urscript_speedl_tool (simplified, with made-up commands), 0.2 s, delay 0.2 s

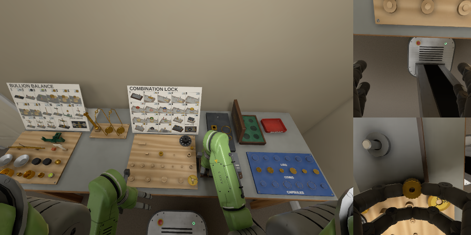R 143 722 249, 0 100 0, -17 0 -99, 19, tips 18 -17 131, 18 18 130, -18 6 130, -18 -6 130. L -183 673 87, 0 100 0, 100 0 -2, 126, tips 18 74 147, 18 -74 147, -18 -74 147, -18 74 147. Base. Camera 794, 0 79 61, 100 0 0

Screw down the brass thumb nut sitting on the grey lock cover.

right: speedl(in_tool([0.008, -0.040, 0.000, 0.01, 0.00, 2.20]), a=5)
right: rq_move(246)
right: set_thumb([0.000, 0.000, 0.000])
right: set_index([0.000, 0.000, 0.000])
right: set_middle([0.000, 0.000, 0.000])
right: set_ring([0.000, 0.000, 0.000])
left: speedl(in_tool([0.000, 0.000, 0.000, 0.00, 0.00, 0.00]), a=5)
left: rq_move(0)
left: set_thumb([0.000, 0.000, 0.000])
left: set_index([0.000, 0.000, 0.000])
left: set_middle([0.000, 0.000, 0.000])
left: set_ring([0.000, 0.000, 0.000])
set_base([0.000, 0.000, 0.00])
